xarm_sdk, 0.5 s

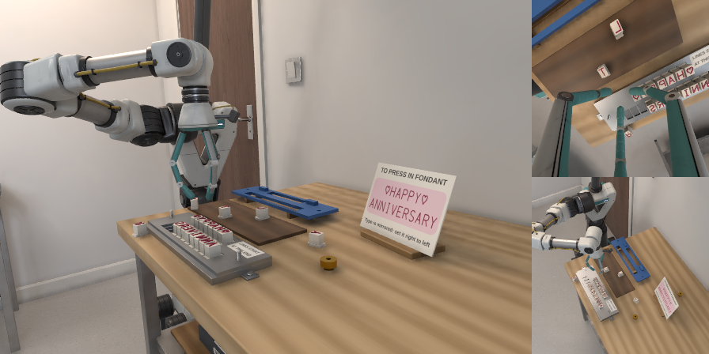R 525 -193 81, 1 0 -100, 55 -83 1, 39, tips 0 -26 200, 22 13 199, -22 13 200. Camera 1302 -502 268, -84 52 -19, 53 85 -4
arm.set_servo_cartesian([525.0, -192.5, 80.8, 179.4, -0.6, 33.7])
arm.set_gripper_position(188)
arm.move_thumb(0.0, -25.7, 199.9)
arm.move_index(22.5, 13.0, 199.4)
arm.move_middle(-22.0, 13.1, 200.1)

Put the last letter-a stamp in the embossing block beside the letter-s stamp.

arm.set_servo_cartesian([393.7, -173.2, 77.6, 180.0, -0.1, 34.7])
arm.set_gripper_position(187)
arm.move_thumb(0.0, -25.1, 199.8)
arm.move_index(22.4, 12.8, 199.7)
arm.move_middle(-22.0, 12.7, 200.0)
